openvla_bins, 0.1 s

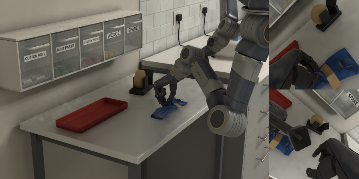R 259 -52 1688, 1 95 32, -82 -17 55, 19, tips 15 23 125, 15 71 126, 6 43 74, -10 40 66, -22 39 60. L 120 53 1611, 0 95 31, 84 17 -52, 0, tips 17 -39 123, 23 -53 124, 6 -48 125, -10 -42 56, -22 -42 51. Base. Camera 1443, -1 -95 -31

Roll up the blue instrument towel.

128 128 128 128 128 128 50 128 128 128 128 128 128 128 128 128 128 128 128 128 128 128 128 128 128 128 128 128 0 128 128 128 128 129 128 128 128 128 128 128 128 128 128 128 128 128 128
